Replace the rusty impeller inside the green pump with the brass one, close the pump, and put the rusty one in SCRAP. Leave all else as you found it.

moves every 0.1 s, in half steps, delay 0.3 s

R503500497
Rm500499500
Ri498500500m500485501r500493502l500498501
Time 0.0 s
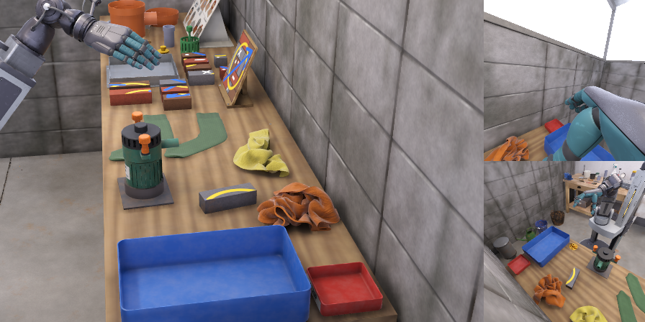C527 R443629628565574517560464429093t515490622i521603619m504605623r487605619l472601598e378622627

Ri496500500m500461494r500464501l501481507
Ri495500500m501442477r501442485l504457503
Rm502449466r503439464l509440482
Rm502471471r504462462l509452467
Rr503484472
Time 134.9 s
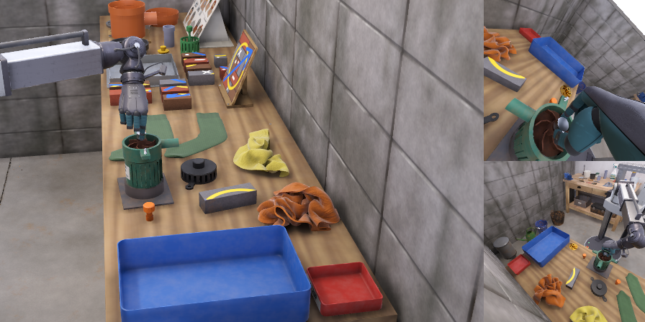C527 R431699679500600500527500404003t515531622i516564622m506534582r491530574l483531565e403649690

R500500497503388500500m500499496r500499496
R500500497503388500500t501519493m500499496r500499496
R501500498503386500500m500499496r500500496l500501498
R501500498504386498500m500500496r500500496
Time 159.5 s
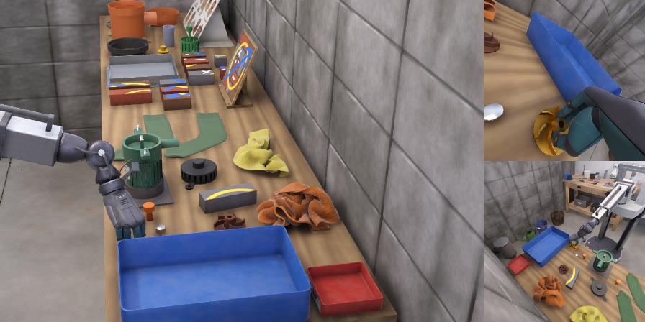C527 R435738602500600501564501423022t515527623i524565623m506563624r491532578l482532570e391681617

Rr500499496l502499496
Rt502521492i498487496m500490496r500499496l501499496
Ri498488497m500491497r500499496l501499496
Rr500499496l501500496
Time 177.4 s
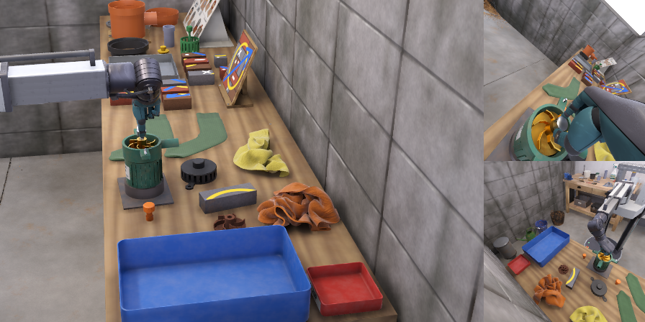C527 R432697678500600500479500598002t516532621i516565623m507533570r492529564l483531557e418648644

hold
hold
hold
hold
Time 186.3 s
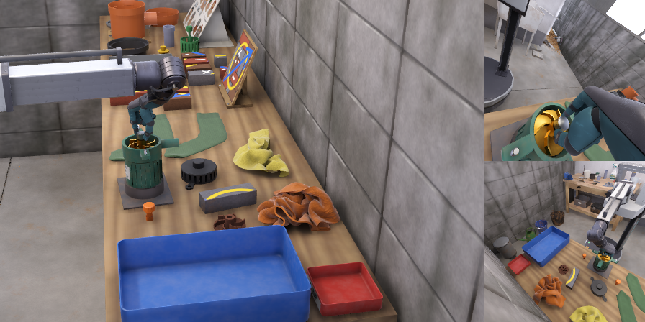C527 R432700678500600500429500571004t515532621i516566623m506535584r491531576l482531568e432650654

R500498497500612500500t502518493i503481495m500499496r500499496l501499496
R501498498500612497500m500499496r500499496l501499496
R501498498500612497500m501499496r500499496
R500498497498614499500m501499496r500499496
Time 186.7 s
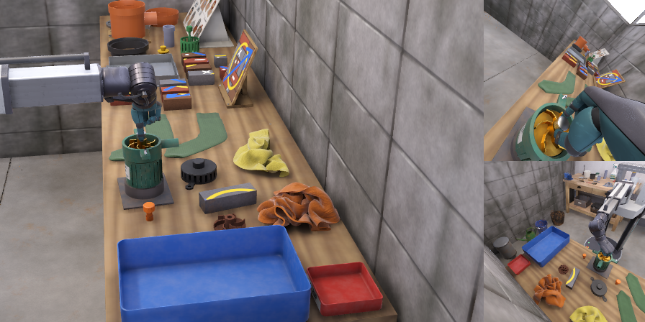C527 R432700678499600499502501600003t515532621i516566623m506533579r492530572l483531563e414650643

R501500498498612499500m500499496r500499496l500501499
R501500498497612497500
R501498498497612497500t503518493m500500497r500500496l500501499
R501498498497614497500
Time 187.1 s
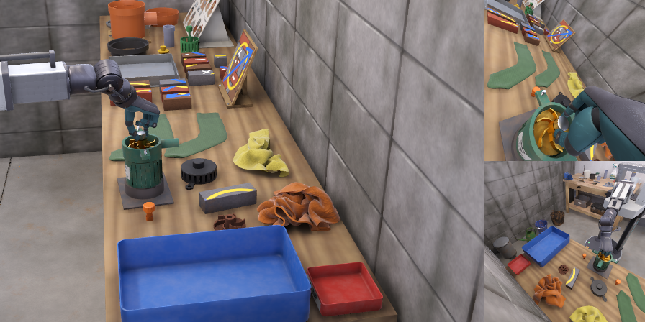C527 R431700678498600500575501566002t515532621i517565623m507532574r492528568l484530559e393649646

R501498498497614497500
R504498498497614497500
R504498498496614499500
R504498498497614500500
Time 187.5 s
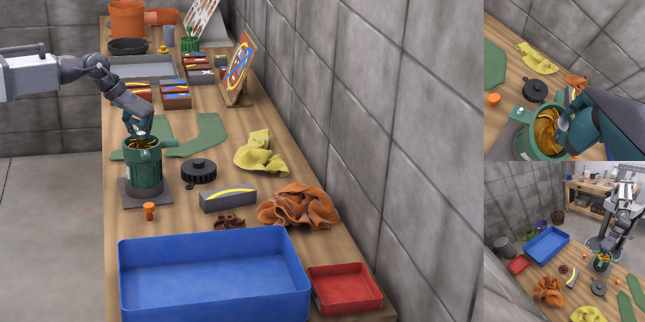C527 R431700678499600501599501490002t515532621i517565623m507532571r492528565l483531557e383649661

R504498498497612500500
R503498497496612502500
R503498497497614503500
R504496498497606503500
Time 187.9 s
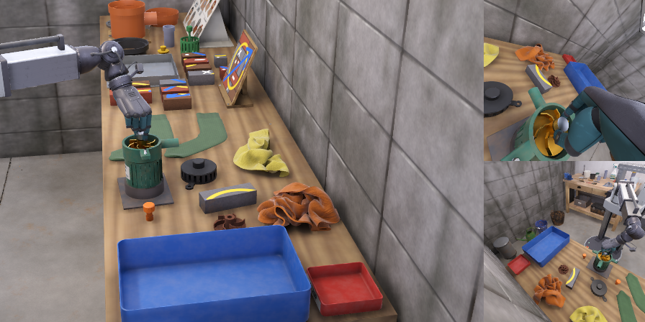C527 R431700678501600501560501420002t515530622i517564622m507532571r492528565l483531557e390650680

R504496498497566503500
R503496497499524502500
Rt506520493i501483496m500500499r500501498
hold
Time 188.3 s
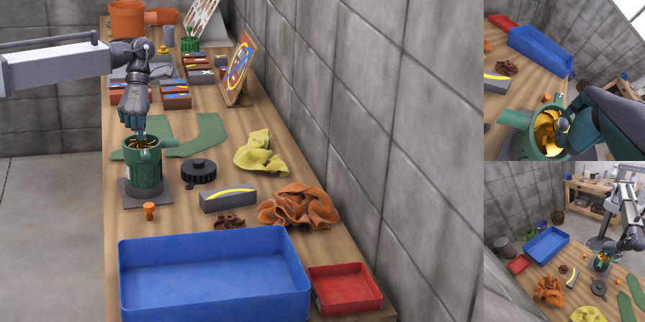C527 R432700679501600500487500401002t514531621i517564623m507532571r492528565l483531557e409650691

Rt504515495i501487497
Rt500505498i501496499r500499500
Rt499500500i501501500m500500501
Rt499500500i501501500
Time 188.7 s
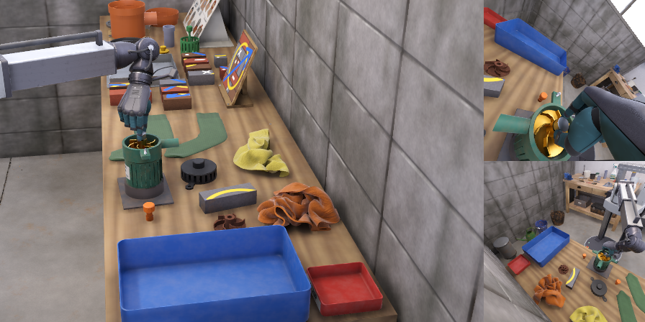C527 R431700678500600500483500402003t515530622i516563622m507532570r492529564l483531557e412650691

R501498498499496502500t499500500i501501500
R501500498500476500500t500500499i500501500
R501500498502450501500t500498499i500503500
R500500497502420501500t500497499i500503500
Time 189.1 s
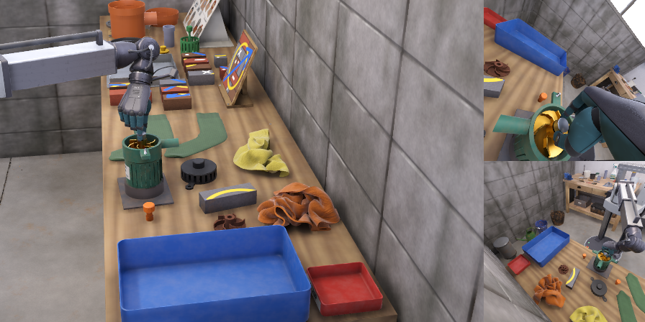C527 R432700678500600500483500401006t514528622i516565623m507532571r492528565l483531557e412650691

R500500497501398498500i500502500
R498500499501390498500t501497500m500501503r500501502l500500502
R498498499501388498500t501498501i499502501m499502509r499501506l499500505
R500500497501388498500m500500508l499501509
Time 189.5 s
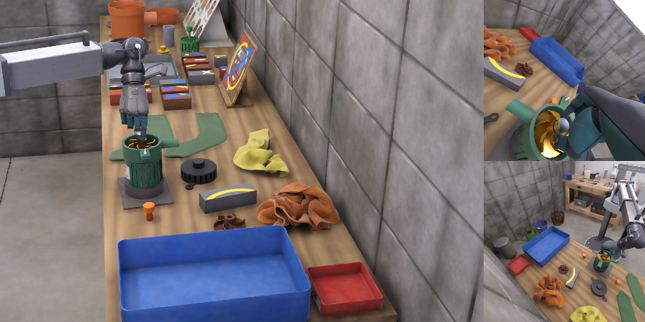C527 R432700678499600500527500404009t513526621i517568623m507532571r492528565l483531557e404650690

R500500497501388498500i499502500m499502509r499502508l500501506
R501500498503388500500i499501500m500502507
R501500498503386500500t501500500m500503505r500502505l500501502
R501498498504386498500m500501503r500501503l500501506
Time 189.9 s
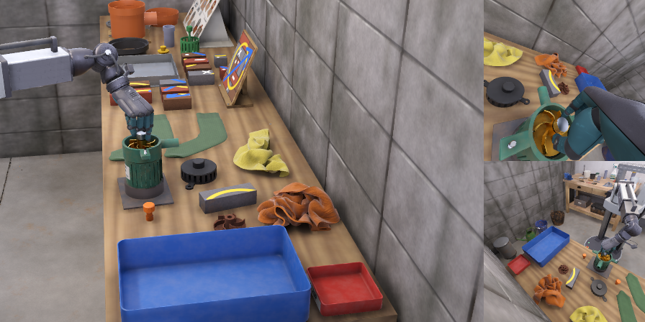C527 R431700678499600499589500455013t514524622i516570623m507533579r492529571l482531563e386649676

R501498498504388498500m500501502
R503498497506388499500
R503498497504388501500
R504498498504388501500
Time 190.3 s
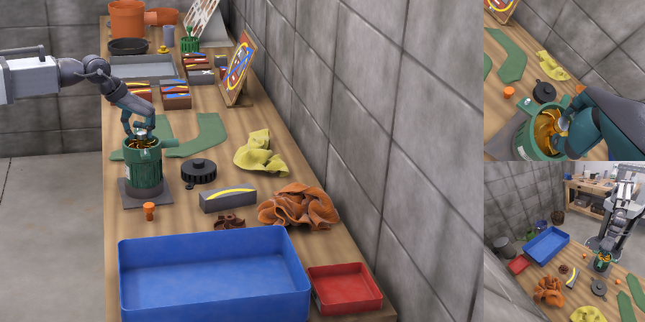C527 R431700678500600499594501535015t515524622i515571623m507536585r491531577l482532568e384649656

R503498500504388501500
R501500498504386501500
R503500497503386503500
R503498497503386503500
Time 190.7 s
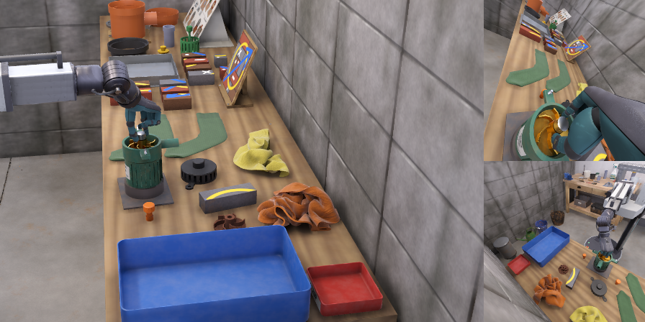C527 R432700678501600499538501592015t515524622i515571623m507536586r491531578l482532570e398649644

R501498498500388503500
R501498498500388503500
R503498500500394503500
R503498500500432503500
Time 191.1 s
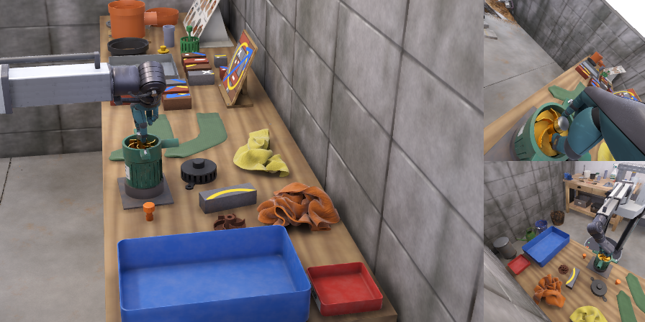C527 R432700678501600500457500590015t515524622i515571623m507536586r491531578l482532570e420650645

hold
hold
hold
Rt500502500i500495500
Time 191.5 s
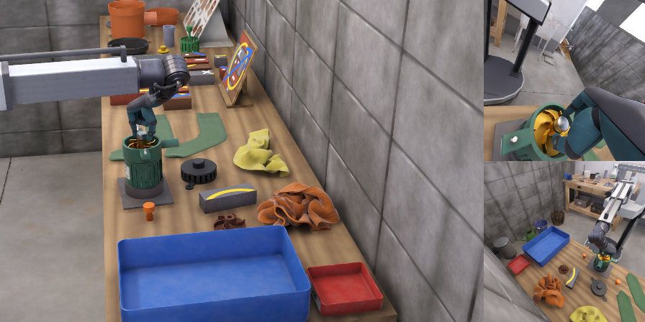C527 R432700678501600500413500550015t515524622i515571623m507536586r491531578l482532570e434650658

R500500497t500505500i501492499
Rt500509500
Rt500505500i499500500
Rt500504500i500502500
R501498498500504500500t500503499i500498500
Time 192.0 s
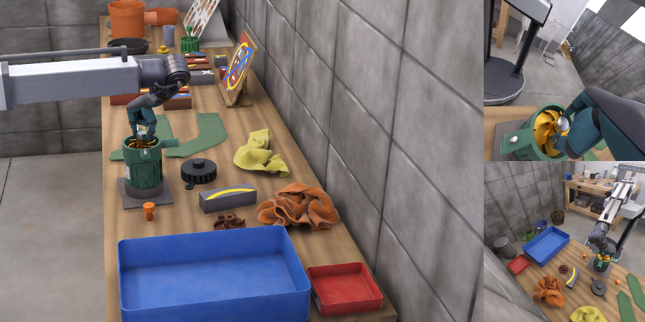C527 R432700678500600500413500550011t515525622i515567623m507536586r491531578l482532570e434650658

R501500498500524500500t501511496i502489498m500499497r500499496l501500498
R501500498500550500500t502517493i503482496m500498496l501499496
R500498497500580500500t502518493i503482495m500498496r500499496
R500498497500602500500i502481495m500498496r500499496l501499496
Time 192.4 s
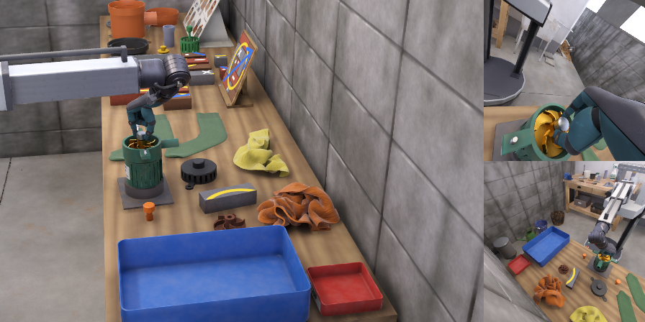C527 R432700678500600500414500551006t515530622i515567623m507536586r491531578l482532570e434650658

R500498497500610500500m500498496r500499496l501500496
R500498497501612498500m500499496r500499496l501500496
R501498498501614498500m500499496r500499496l501500496
R501498498501612498500m500499496r500499496l501500496
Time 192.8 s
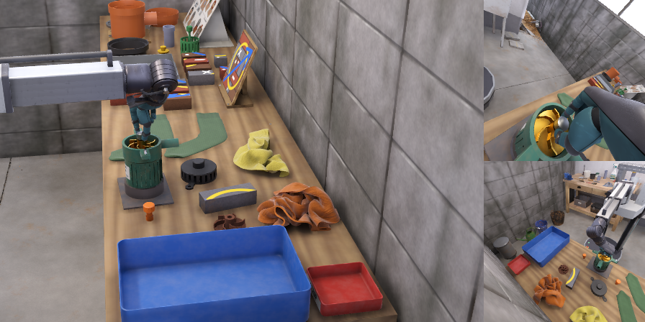C527 R432700678500600499453501588002t514532621i516565622m507534582r492530574l483531565e425650648

R501498498498612499500i503482495m500499496r500499496l500500496
R500498497498612499500t503518493m500499496r500499496
R500498497498612499500
R500500497497612497500m500500497r500500497
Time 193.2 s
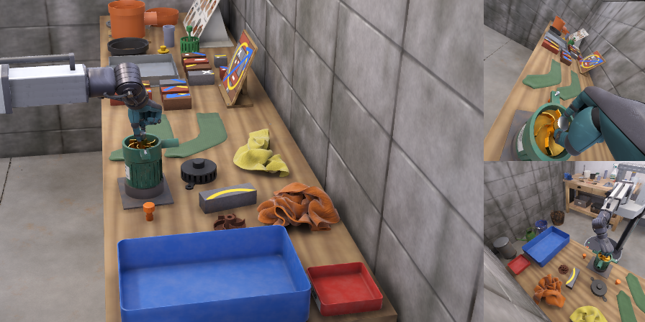C527 R432700678499600500533500594002t515532621i515564622m507532577r492529570l484531560e403650642

R501498498497612497500
R501498498497612497500
R501498498497612497500m500501498r500501498
R503498497496612499500
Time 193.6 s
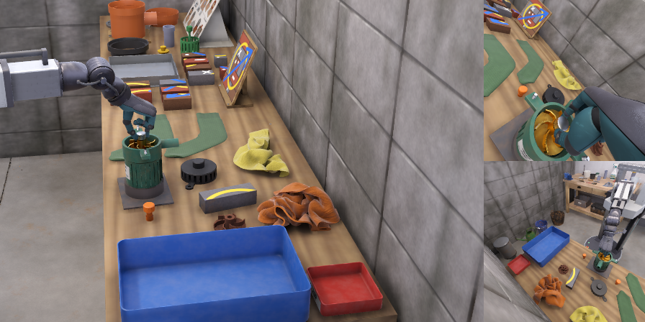C527 R431700678498600500592501540001t515532621i516565623m507532573r492528566l483531557e386649652

R503498497496612499500
R503498497497612500500
R503498497496614502500
R501498498496614502500t503519493i502484496r500500498
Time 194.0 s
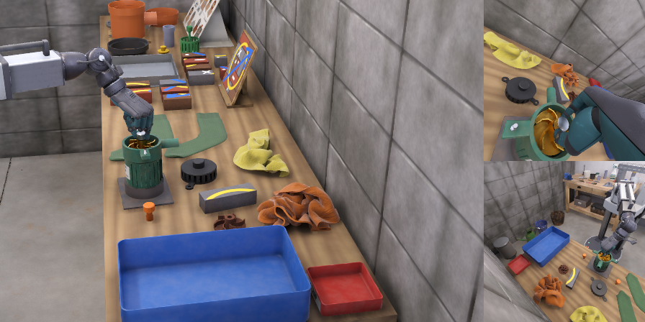C527 R431700678500600501592501460002t515531621i516564622m507533570r492529565l483531557e384650671

R501496498497614503500
R503496497497604503500
R503496497497566503500
R503496497497526503500
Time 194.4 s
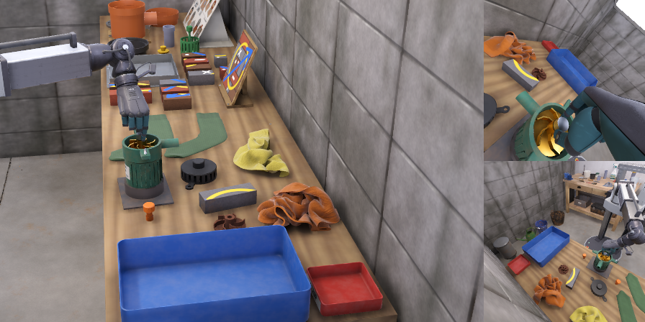C527 R431700679501600501532500405002t515531622i516564622m507533570r492529565l483531557e398650688

Rt505519493
hold
R500496497t504515495i501488497
Rt501505498i500496499r500500499
